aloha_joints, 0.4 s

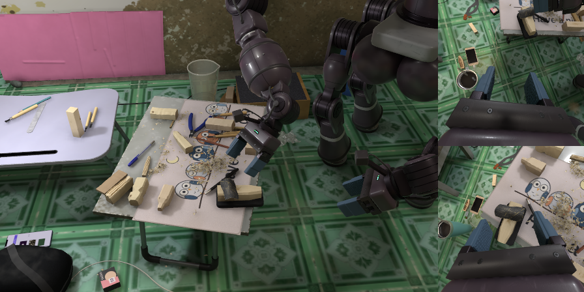R joints 67 40 -58 83 -17 -65 -79, 705 -174 379, 69 -21 -69, -32 -95 -2, 78. L joints 60 43 -32 84 78 -39 121, 697 121 433, 24 -71 -67, -95 -32 -1, 57. Torso joints 7. Camera 1402 362 1169, -57 -51 -64, -65 76 -2
[1.043, 0.745, -0.565, 1.467, 1.363, -0.676, 2.110, 0.60, 1.172, 0.696, -1.006, 1.450, -0.289, -1.128, -1.373, 0.83, 0.007]

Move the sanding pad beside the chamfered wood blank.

[1.044, 0.758, -0.562, 1.466, 1.400, -0.684, 2.078, 0.60, 1.188, 0.541, -0.945, 1.313, -0.313, -1.290, -1.262, 0.83, 0.007]
